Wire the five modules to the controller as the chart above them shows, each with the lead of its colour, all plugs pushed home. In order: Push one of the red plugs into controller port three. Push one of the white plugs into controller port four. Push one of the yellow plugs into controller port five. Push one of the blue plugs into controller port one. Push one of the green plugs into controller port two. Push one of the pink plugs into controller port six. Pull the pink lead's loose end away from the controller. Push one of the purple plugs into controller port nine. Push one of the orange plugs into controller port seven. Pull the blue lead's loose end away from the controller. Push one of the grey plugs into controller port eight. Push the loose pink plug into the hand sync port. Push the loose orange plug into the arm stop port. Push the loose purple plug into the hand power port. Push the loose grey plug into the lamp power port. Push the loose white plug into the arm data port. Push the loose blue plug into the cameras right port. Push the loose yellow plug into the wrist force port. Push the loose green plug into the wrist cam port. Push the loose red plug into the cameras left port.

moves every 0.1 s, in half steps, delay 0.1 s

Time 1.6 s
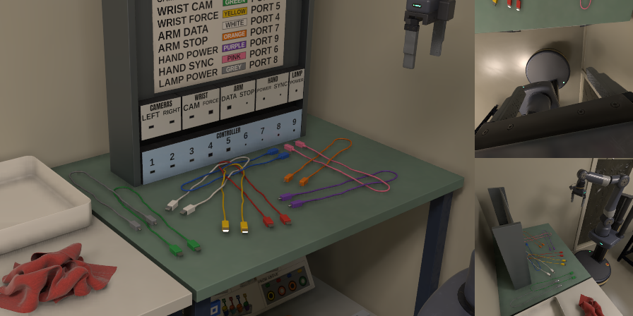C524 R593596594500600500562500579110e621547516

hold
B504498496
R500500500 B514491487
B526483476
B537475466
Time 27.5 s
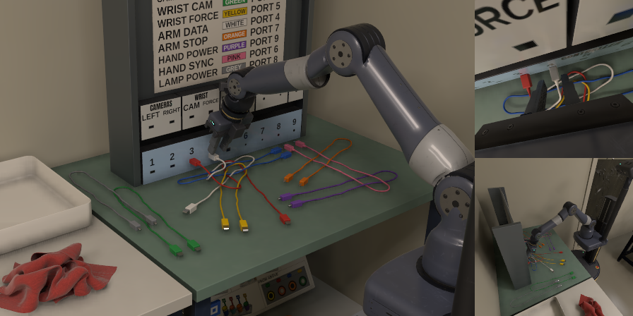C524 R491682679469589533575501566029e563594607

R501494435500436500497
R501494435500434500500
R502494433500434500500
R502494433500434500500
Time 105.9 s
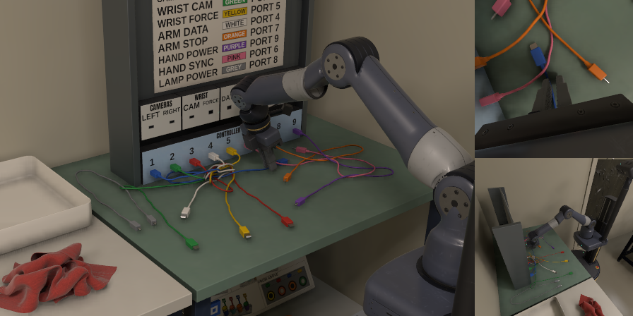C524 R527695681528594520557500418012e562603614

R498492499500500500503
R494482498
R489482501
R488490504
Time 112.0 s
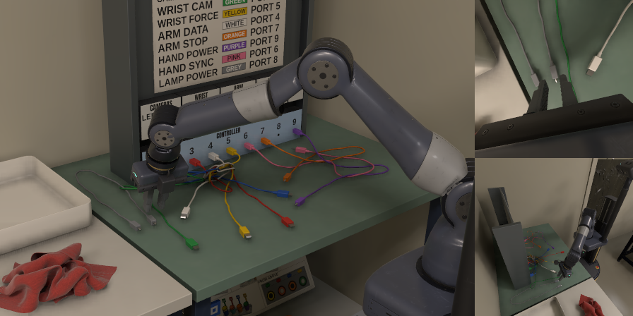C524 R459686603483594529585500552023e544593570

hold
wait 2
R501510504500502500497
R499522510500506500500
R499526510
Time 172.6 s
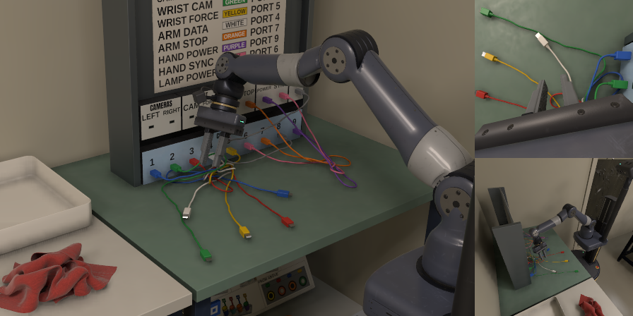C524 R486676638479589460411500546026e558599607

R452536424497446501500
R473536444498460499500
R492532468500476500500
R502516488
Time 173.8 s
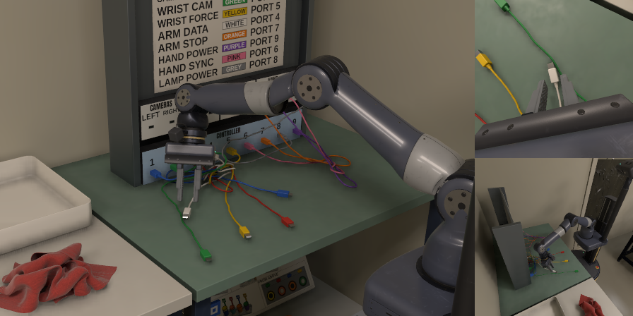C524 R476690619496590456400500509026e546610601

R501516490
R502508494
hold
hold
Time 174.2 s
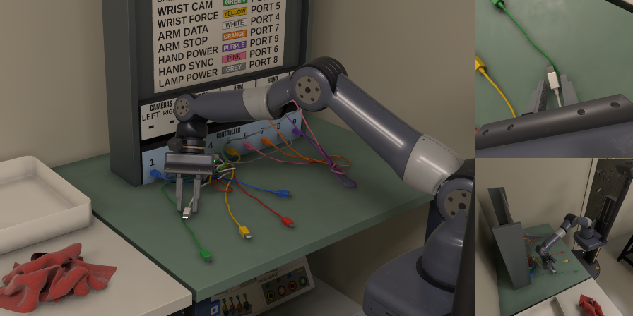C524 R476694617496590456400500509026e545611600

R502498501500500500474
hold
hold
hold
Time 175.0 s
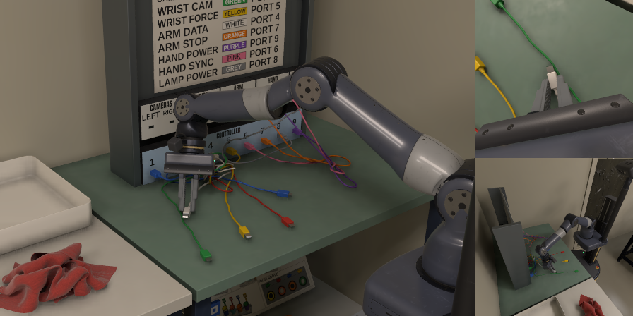C524 R476693617497590456400500509014e545611600

R504458506
R504458506
R502466505
R501480503
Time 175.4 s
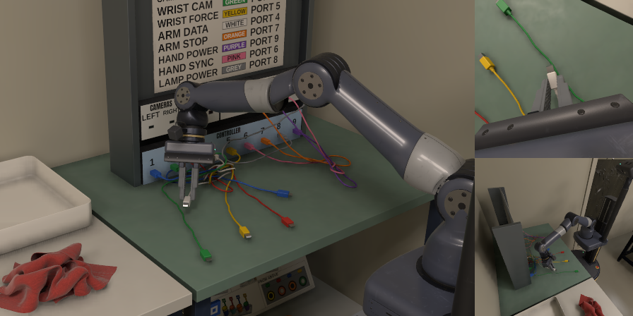C524 R476686618496590456400500509014e546608600

R502492501
hold
hold
R520472528499528502500
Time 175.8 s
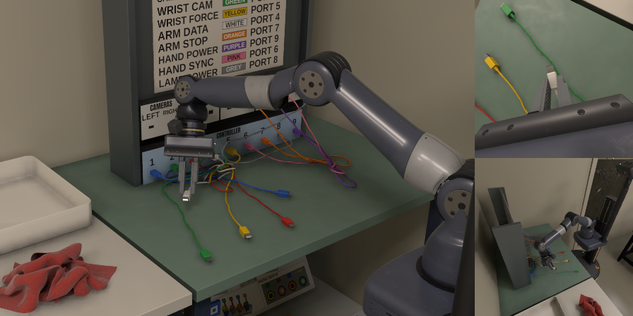C524 R476684618497590456400500509014e547608600

R540444556499554502500
R548430570500564500500
R546432569501564498500
R545434571500564500500
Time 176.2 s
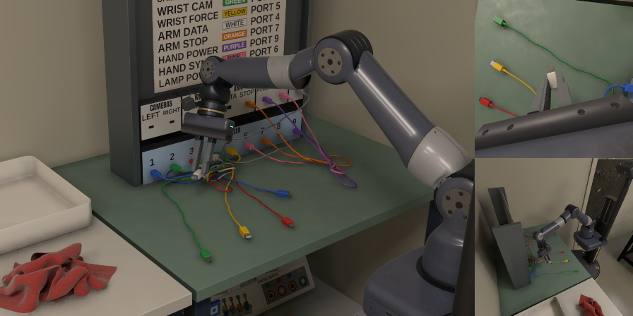C524 R484673630480590460411501545014e556597602

R547434571500564500500
R548434570500562500500
R546434569502562501500
R547432571502564501500
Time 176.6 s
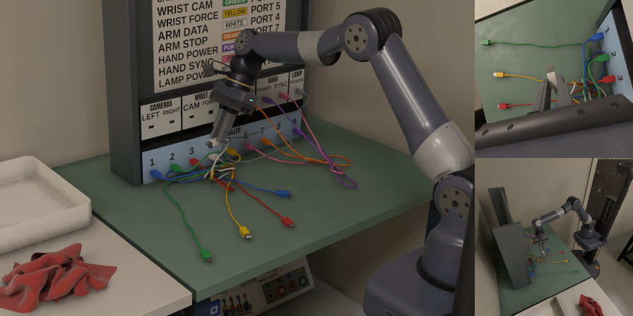C524 R493659645464590474442501581014e569585602

R549432572500564500500
R551434573500564500500
R549434572500564500500
R546444569500564500500
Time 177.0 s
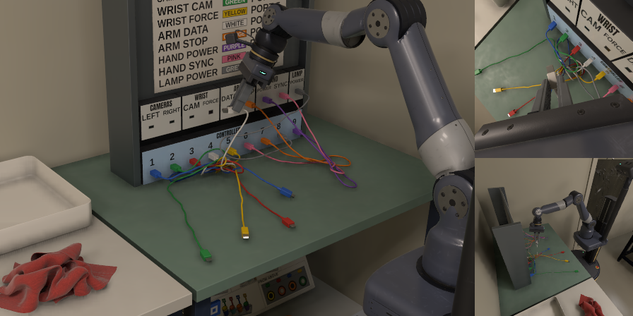C524 R503645661456589493486501599014e579577600

R540458567500564500500
R528486560500562500500
R515514556501562498500
R498546548503564499500
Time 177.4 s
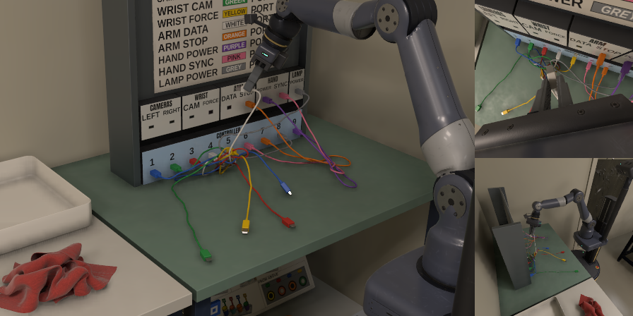C524 R510639675458590514533502594014e584575599

R487568544502562501500
R479582541502562501500
R475578540502554501500
R479544529502532501500
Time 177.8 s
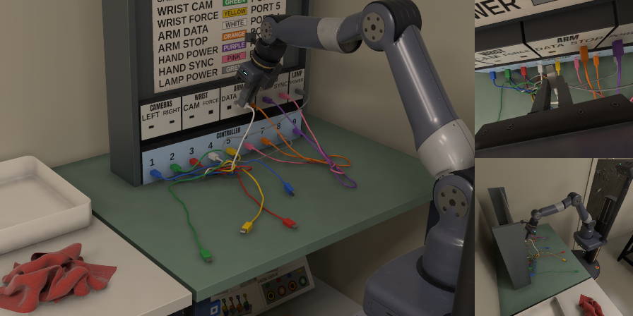C524 R507654685469590531572501570014e578580602

R488516517
R498498506499502502500
hold
R503498499
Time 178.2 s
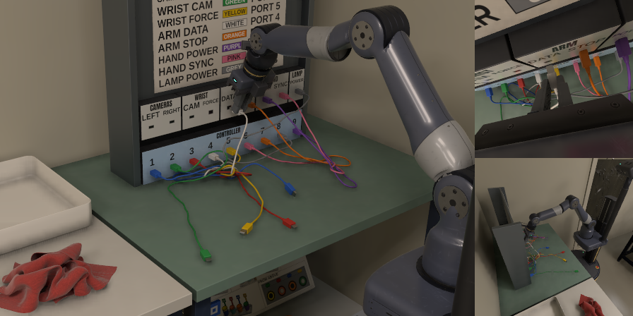C524 R505658689471589534578501562014e574585605

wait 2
R497498501504498501500
R496498505505498504500
R495498507
R495498509
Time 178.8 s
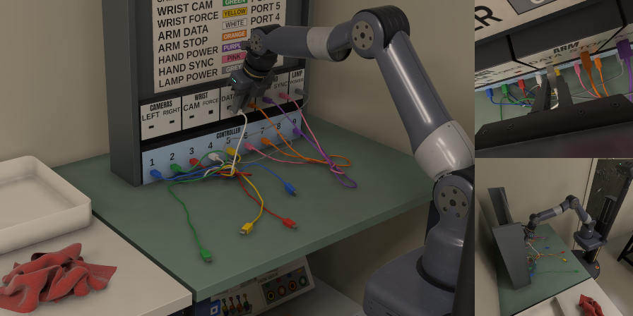C524 R504658689470588536578501563014e574585605

R492498510
R492498510
R490496509
R490498511
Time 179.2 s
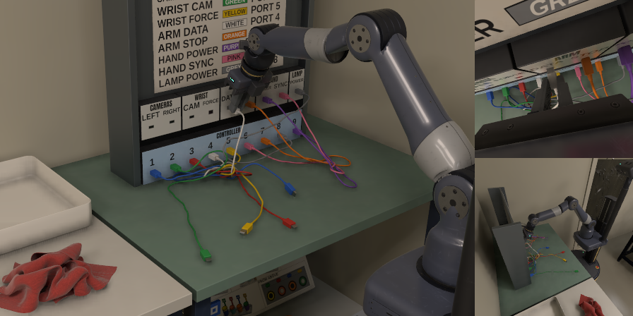C524 R502659691470589535578501563014e572587607

R489498513
R488498515
R492498512
R493498508
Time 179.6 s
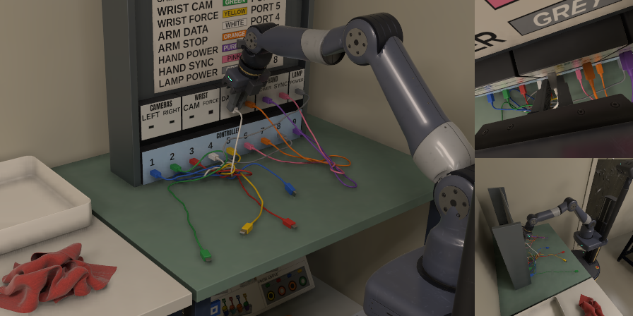C524 R501659693471589535578501563014e571589609

R497498503
R501498496
R503498497
R503498497
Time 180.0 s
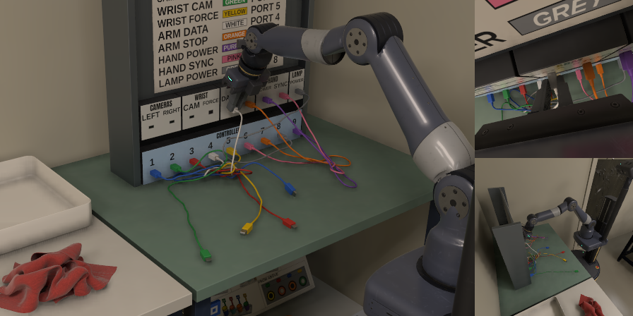C524 R501659693470589536578501563014e571588608

hold
hold
hold
R501498498500500500514
R501498498500500500511
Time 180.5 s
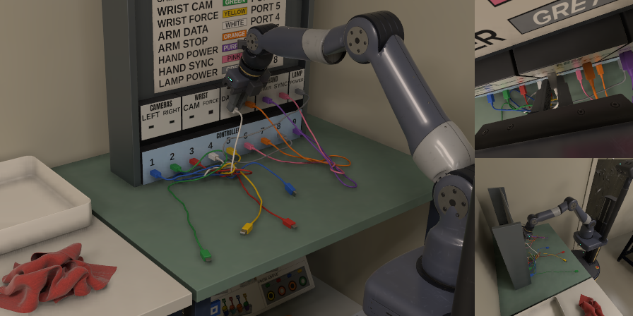C524 R501659693470588536578501563014e572588608

hold
R502498501
hold
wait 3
R513468486500496500500
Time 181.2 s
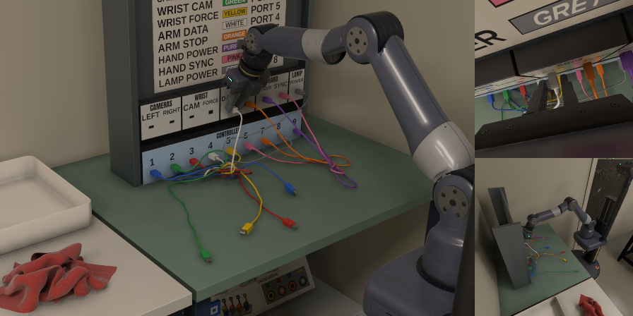C524 R501659693470588536578501563025e572588608

R525446471500488500503
R528464463500468500500
R523502464500446500500
R523520465500436500500
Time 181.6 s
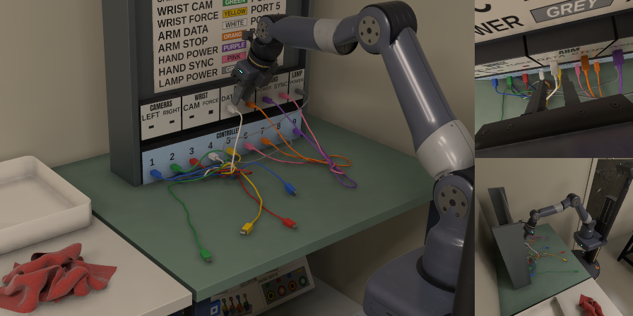C524 R505652686464588530566501576028e576582604

R524520466500436500500
R525522464499434497500
R523524464499434497500
R525524464500434500500
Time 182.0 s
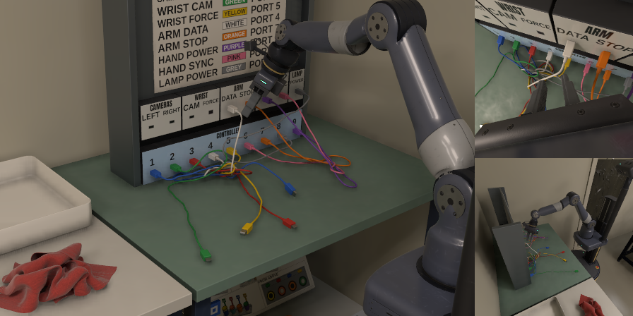C524 R510657679455589510522501598028e581580605

R527522465500434500500
R527524465501434498500
R524524466501434498500
R529524466498434499500
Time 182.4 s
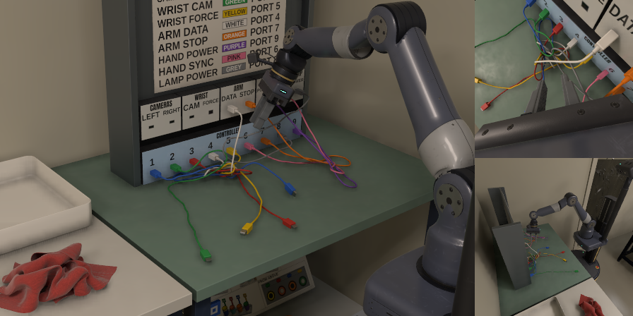C524 R515663672456589488473500596028e582583610

R531526466498434499500
R528526467501434498500
R528528467501434498500
R529528470500434500500
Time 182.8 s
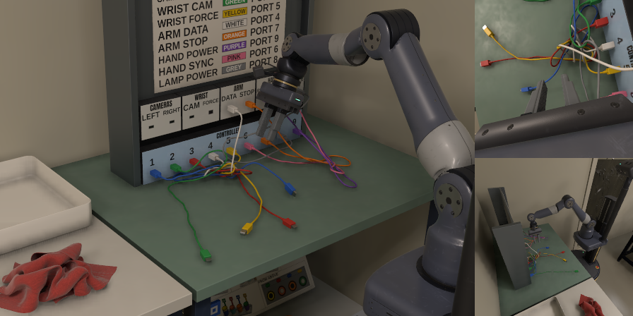C524 R521668665468589468431500572028e581588614

R529528470500434500500
R529526472502436501500
R531526473500436500500
R533528473500434500500
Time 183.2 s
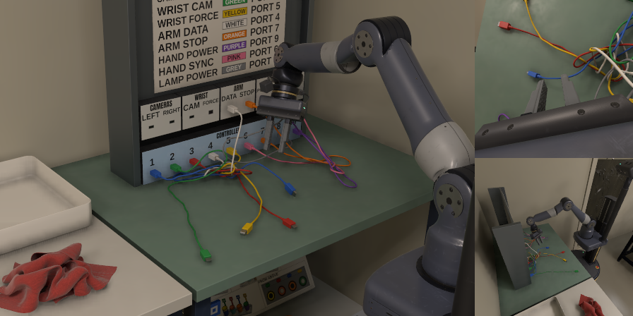C524 R528675659486589457405500530028e578592617

R530528474501434498500
R527530476503434499500
R522532478500438500500
R516528484500454500500
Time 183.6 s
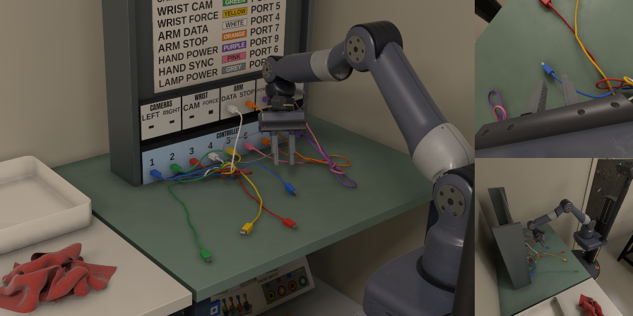C524 R533682654508590456402500482028e573595616

R510522489500470500500
R506510496500486500500
R503502499
hold
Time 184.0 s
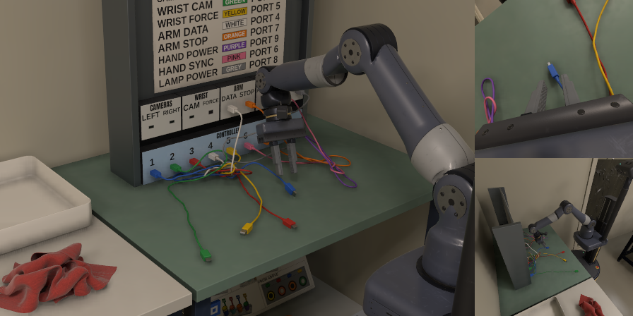C524 R535686652517589458407500463028e571596615

hold
R503486491518494508500
R506474483535488516500
R507474481540484518500
R505488487538484518500
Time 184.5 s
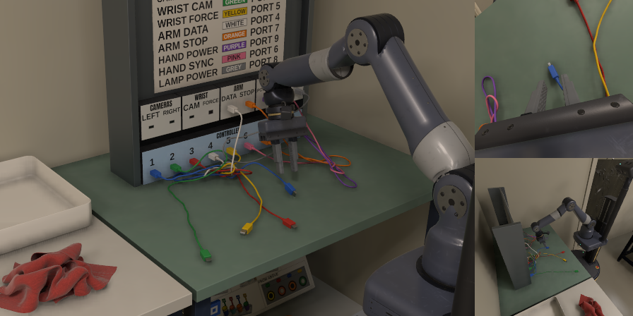C524 R536683650513595470409500459028e574587609

R503498492525490513500
R501504496511496506500
R502506501
hold
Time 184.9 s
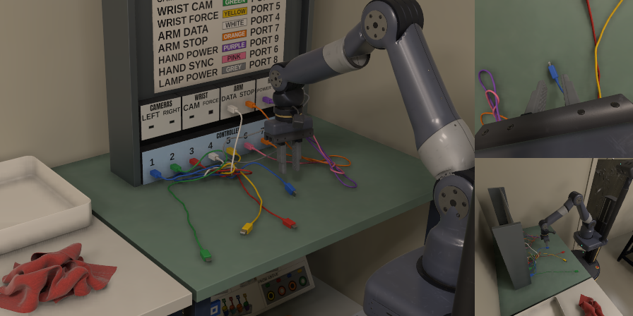C524 R536682648506599490412500452028e578578600

hold
hold
R501504503487506494500
R500508506477510488500
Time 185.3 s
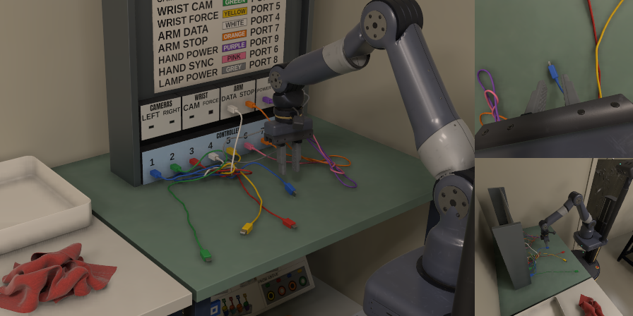C524 R536683648506599489412500452028e578578600

R499510508471512486500
R500508506472512488500
R502516501483508494500
R505522493
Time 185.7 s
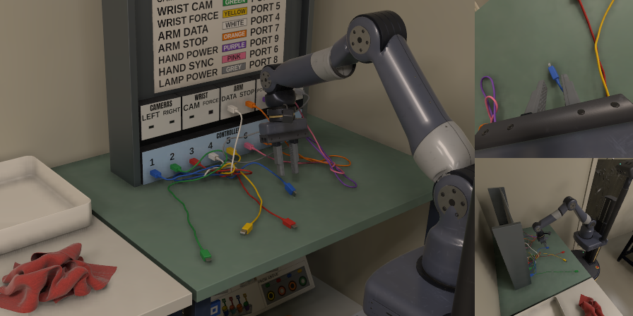C524 R536685650513594469408500460028e573588609

R506524489
R506524489500500500500
R503522491
R503516492
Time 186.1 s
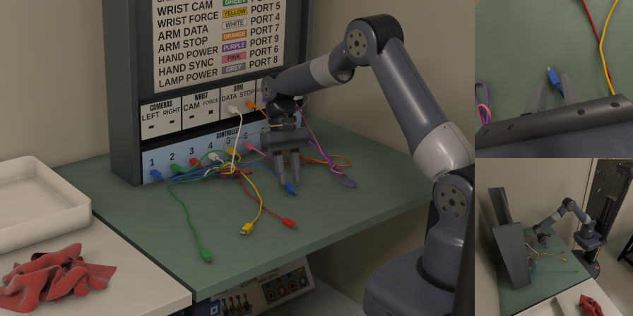C524 R537691648514594468408500461028e572590611

hold
hold
hold
R503498499500500500472
hold
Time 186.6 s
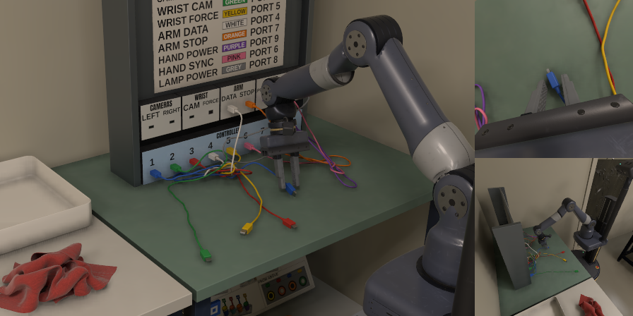C524 R537692648514594468408500461028e572591611

hold
hold
hold
hold
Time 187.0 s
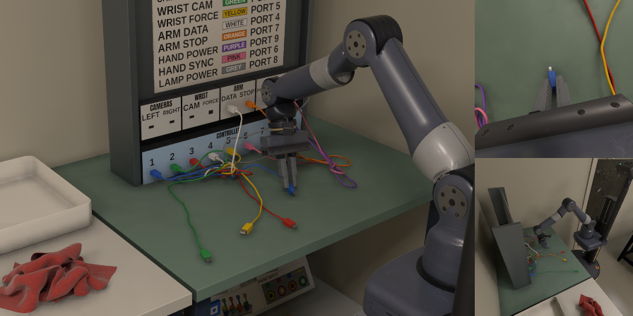C524 R537692648514594468408500461011e572591611

R502496501
R502490501
R501478503
R499464504
R499458504
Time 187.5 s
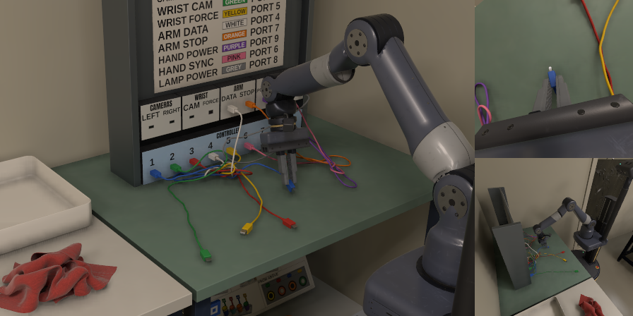C524 R537689648514594468408500461011e572590611

R499462504
R501474503
R502488501
hold
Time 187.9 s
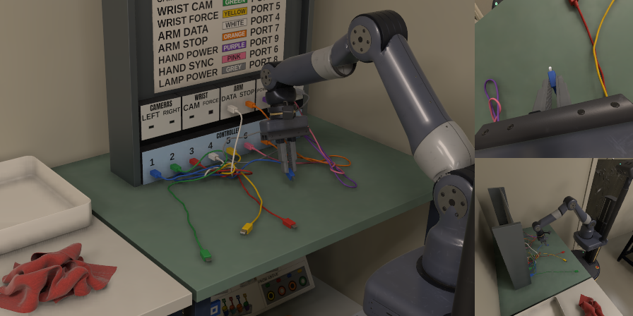C524 R536683649514594468408500460011e574588609

hold
R496484499500526494500
R491470497500552487500
R484468497499560485500
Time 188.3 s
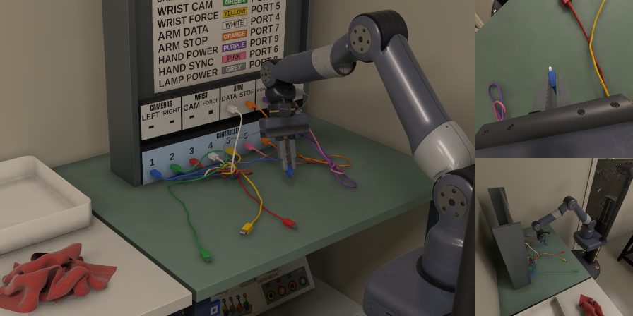C524 R535680649512593466404503473011e574588609

R482470496496562486500
R480472497494562487500
R478474497494562487500
R475478498492562487500
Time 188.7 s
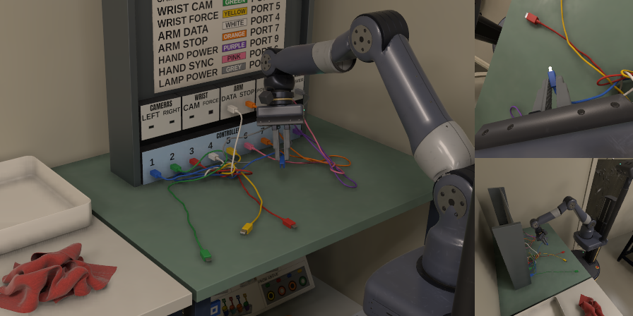C524 R531674648505591459403514518011e574588610

R471478498491562489500
R469480498489562490500
R467482497488562492500
R464484500487562494500
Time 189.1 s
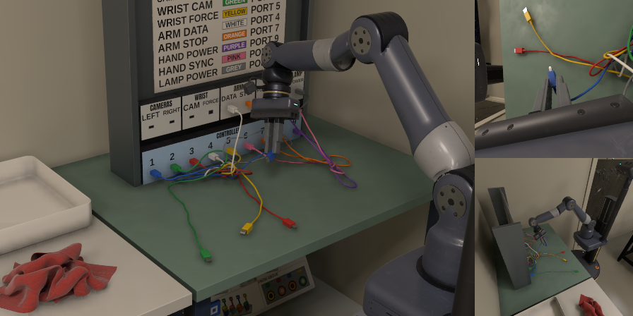C524 R524670648492588453423525559011e575589611

R462484500487562495500
R460484499485562495500
R460484499480562495500
R460484501478560497500
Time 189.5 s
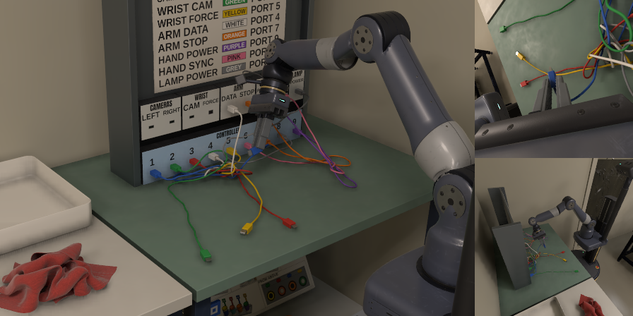C524 R515667648474583451459536584011e576589612

R460484501475560498500
R460482501472558501500
R458482500469558504500
R455482501466554507500
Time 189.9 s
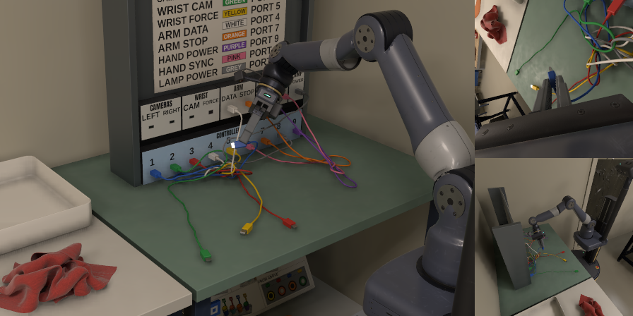C524 R506663649452574452498554584011e577588612

R455480501463552510500
R453478501459550515500
R453478503459550520500
R454478503459548522500
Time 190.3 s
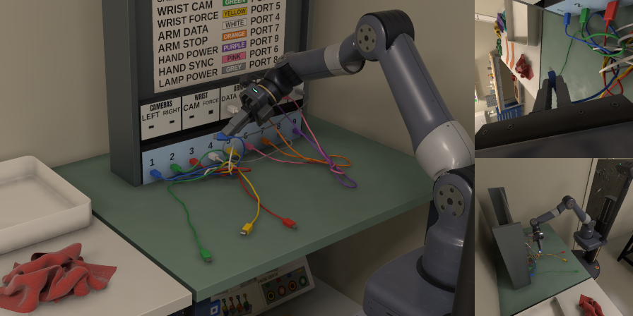C524 R495659649429555456521576561011e578588612

R456476504459544526500
R456476506460544529500
R456478506462544531500
R457478508463544534500
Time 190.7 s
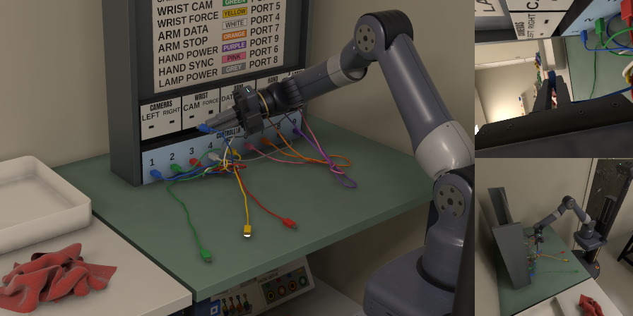C524 R485655651408527471520594527011e577588612

R454484516465544534500
R453506532474534525500
R453526543486522516500
R464522536494512511500
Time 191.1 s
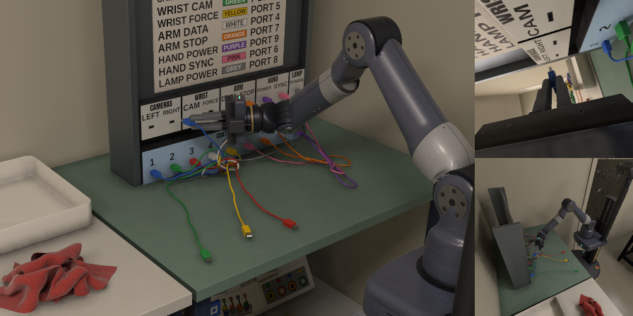C524 R475655656400503494503600502011e572592612

R485504518
R495496507
R499498502500500500500
hold
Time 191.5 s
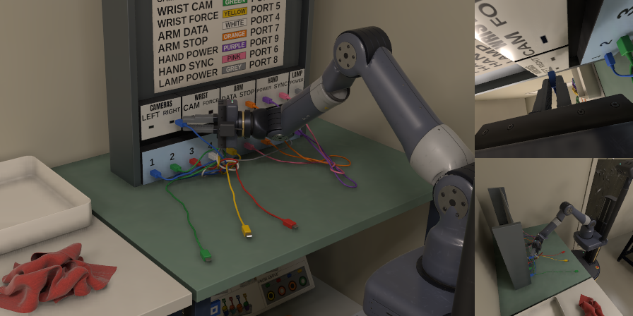C524 R471657660400500498500600500011e568598614

hold
hold
R499500502
R495504507
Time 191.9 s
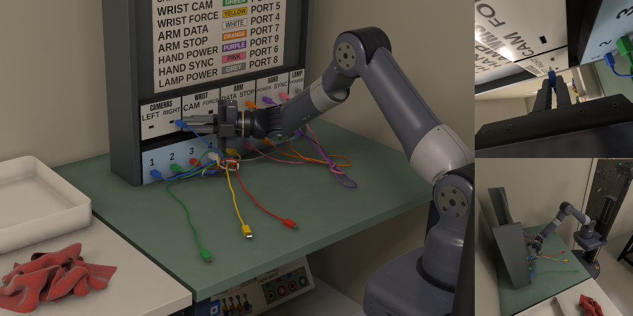C524 R471657660400500498500600500011e568598614

R493506508
R493504508
R497502503498500499500
hold
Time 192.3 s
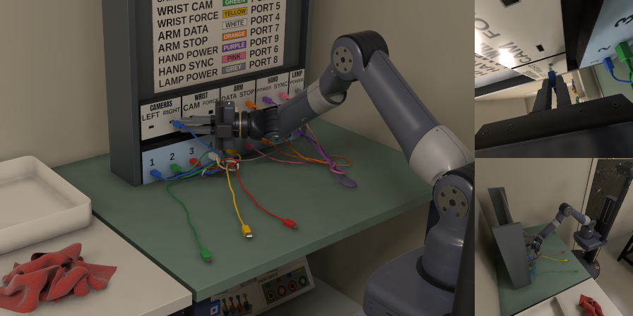C524 R469658662400500497500600500011e567600615

hold
hold
R499498504
R495498507
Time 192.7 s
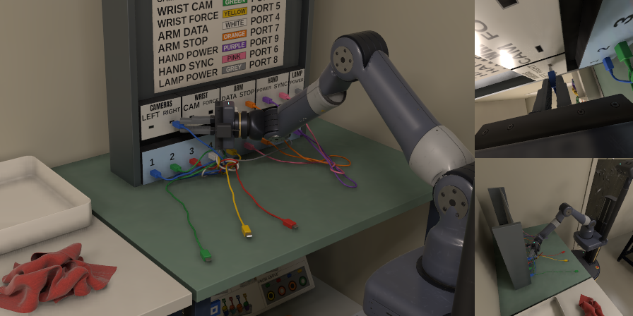C524 R469658662400501497501600499011e567600615

R494498511
R492498512
R488498515
R488498517
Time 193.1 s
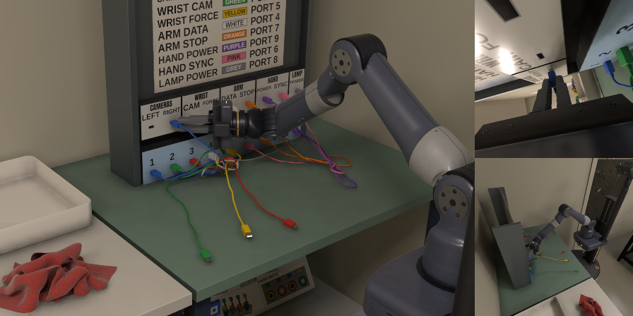C524 R468658664400501496501600499011e566602616

hold
hold
R499498502
R504498495
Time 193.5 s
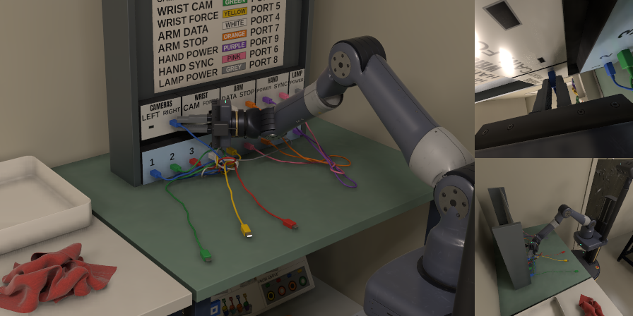C524 R467658665400500496500600499011e566603617

hold
R504496495
hold
hold
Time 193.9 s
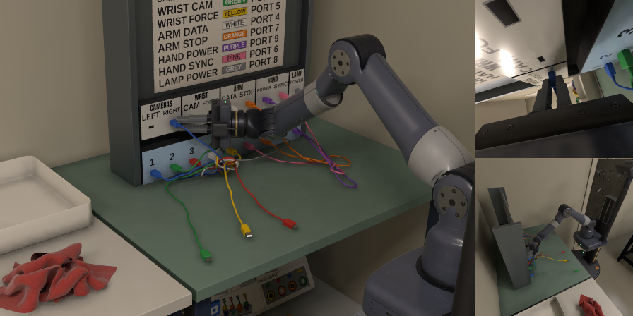C524 R467658665400501498501600499011e566602616

R503498497501500503514
R503498499501500503511
hold
hold
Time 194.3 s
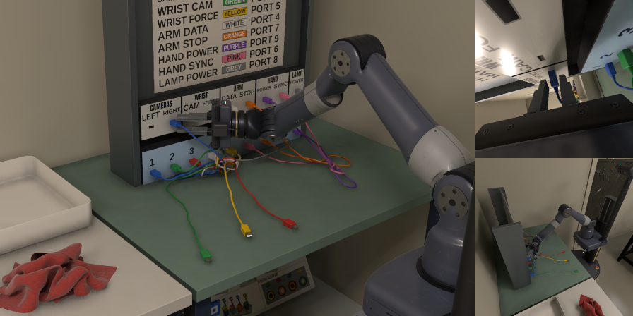C524 R467658664400500498500600500022e566602616

hold
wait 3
R537498498501500498500
R570498493504500495500
R581494467514500484500
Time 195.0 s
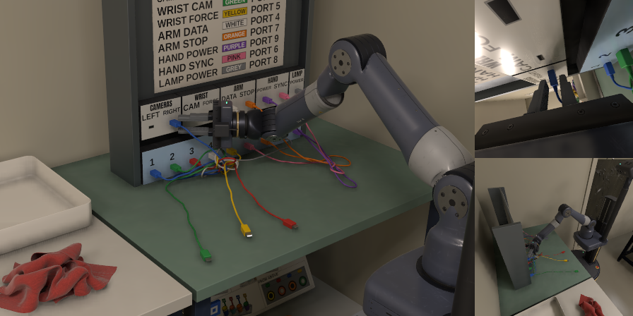C524 R470659664400501498501600500022e567601617

R573496436526496469500
R566500419532486462500
R556506418534472463500
R543508426532456469500
